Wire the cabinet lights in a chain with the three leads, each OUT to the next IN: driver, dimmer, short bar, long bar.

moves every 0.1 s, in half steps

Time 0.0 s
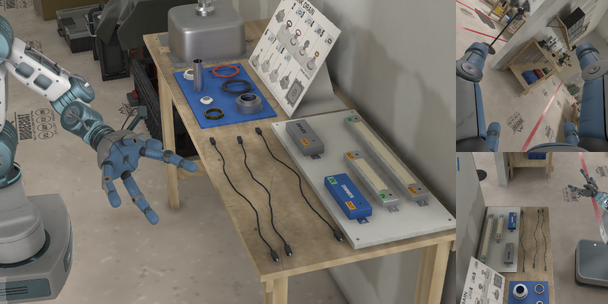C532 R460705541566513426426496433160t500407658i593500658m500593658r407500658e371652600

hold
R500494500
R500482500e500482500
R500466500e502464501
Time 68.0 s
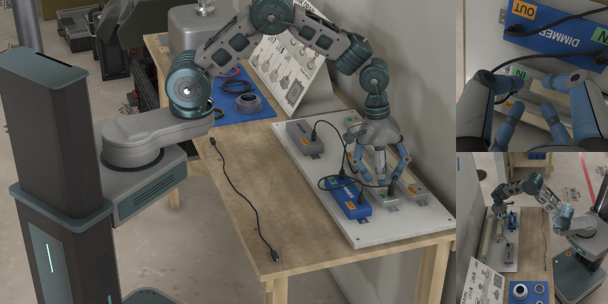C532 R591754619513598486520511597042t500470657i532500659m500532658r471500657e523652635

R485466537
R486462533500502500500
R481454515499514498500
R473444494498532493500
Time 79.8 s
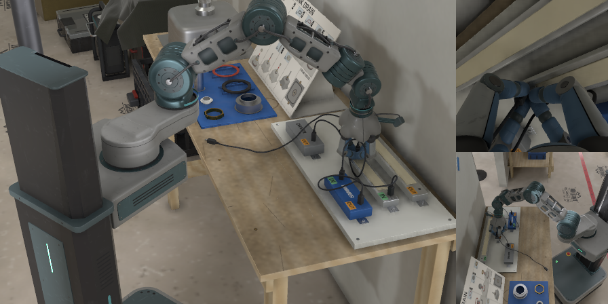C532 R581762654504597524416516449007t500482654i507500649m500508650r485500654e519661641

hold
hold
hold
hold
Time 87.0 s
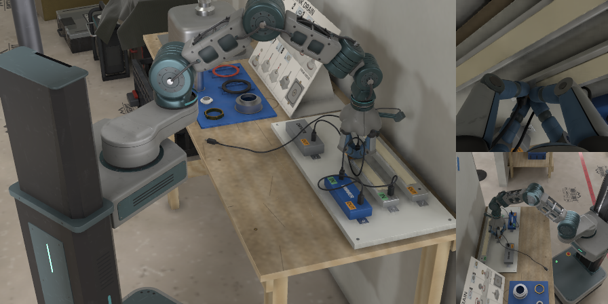C532 R581761654501599515415509448007t500482655i507500652m500509652r485500655e519660646

R501526498
R499522498498502501500
hold
hold
R499514498
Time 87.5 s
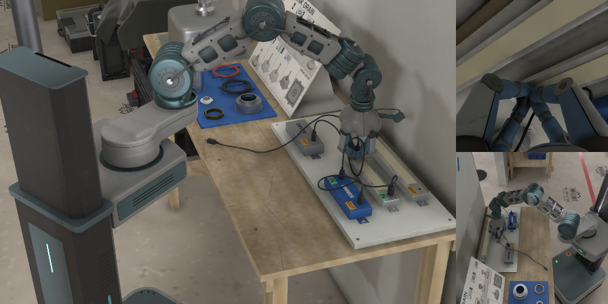C532 R581762654501599515415509448007t500482654i507500652m500509652r485500655e519661646

R499508498
R499502498
R499498498
R499496498
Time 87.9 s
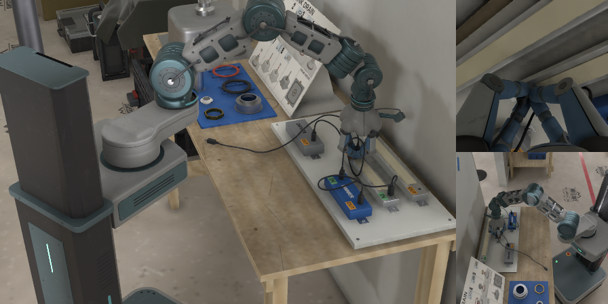C532 R581761654501599515415508448007t500482655i507500652m500509652r485500655e519660646

hold
hold
R499498498t500527482i469500472m500468472r539500467
Rt500514492i486500489m500485489r522500485
Rt500497501i510500503m500509503r498500500
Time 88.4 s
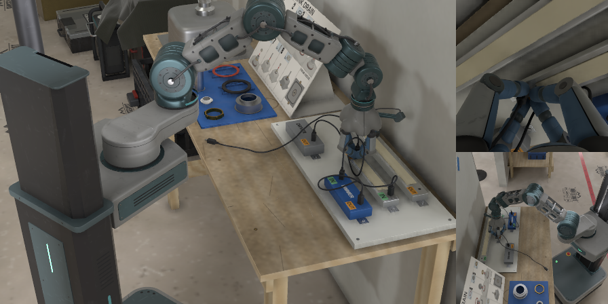C532 R581761654501599514415508448009t500481655i509500652m500510652r484500655e519660646

R501494498t500491503i520500506m500519506r488500503
R501490496t500489503i519500506m500518505r486500503
R499486496t500490502i517500505r487500502
R500480487t500497501i513500503r494500501
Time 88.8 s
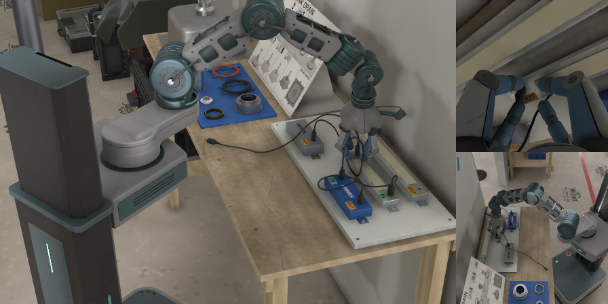C532 R581759653501599514415508448039t500469658i528500658m500527657r470500658e518659646

R498472480t500501500i505500501r499500500
R494468471i500500499r502500499
R489466466i498500499
R486466462
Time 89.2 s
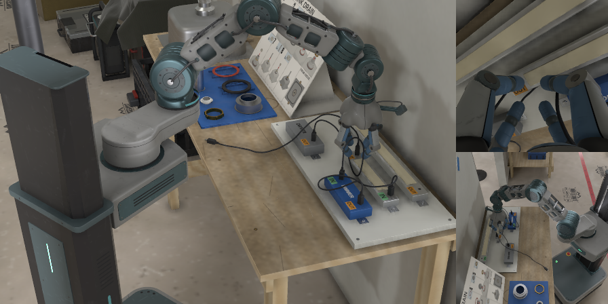C532 R580752647501599514415508448038t500471658i530500657m500528657r470500657e516655643

R483464468500498500500i499500500r501500500
R481456486502484501500
R477448506502466501500
R470452518504444501500
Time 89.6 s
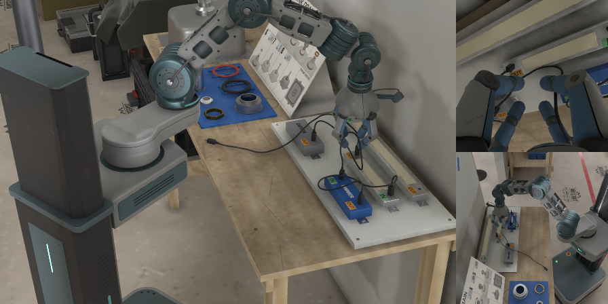C532 R575742645499599515425509434038t500471658i529500657m500529657r471500657e511650641

R461462524506426502500
R457472525508418500500e485492508
R454478528513416500500e483494507
R451482531515416498500
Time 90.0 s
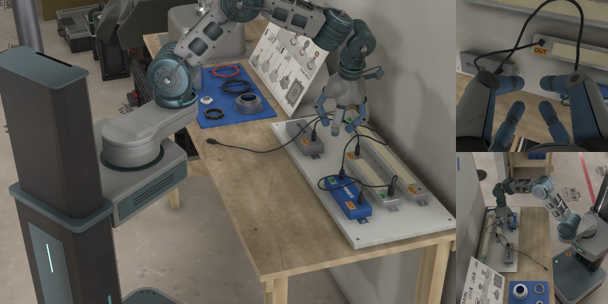C532 R565736651489598518476515404038t500471658i529500657m500529657r471500657e507647643

R452486529515418498500
R452488529518418497500
R448492533520418498500
R448494533522420496500
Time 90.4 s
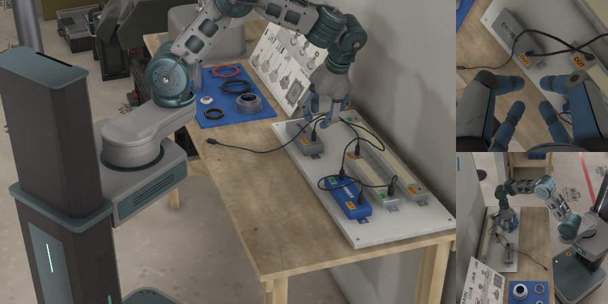C532 R554733658479596521536528411038t500471658i529500657m500529657r471500657e503645645

R449496531525420495500
R447498532526420495500
R448500533526420495500e491504510
R448502533529422494500e491510510
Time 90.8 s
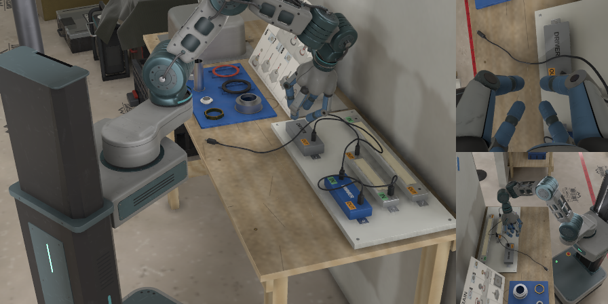C532 R543733665470592524580538453038t500471658i529500657m500529657r471500657e500644647

R446502534531422493500t500501499
R447504532534424491500t500506497i492500497m500492497r508500497
R448508533536424492500t500502500i497500500m500498500r503500500
R448510534538424493500t500507498i489500496m500489496r510500496
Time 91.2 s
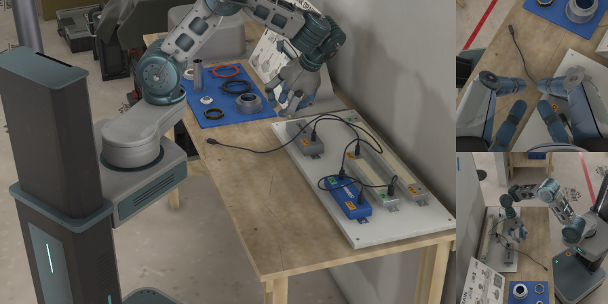C532 R531734672461588527592537514031t500475657i525500656m500525656r475500656e498646649

R448510534538426491500t500513494i480500490m500480490r520500490
R447512532540428491500t500498501i503500502m500503502r497500502
R447516532541428489500i509500504e494526513
R448518533543428488500m500513506
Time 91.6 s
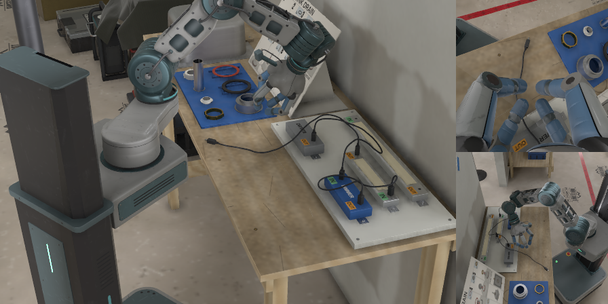C532 R520737679452583529571517568028t500475657i523500656m500523657r477500657e496649652

R446520534545430489500
R447524532547432489500i502500501
R449530531550434488500r499500500
R448536533550434488500
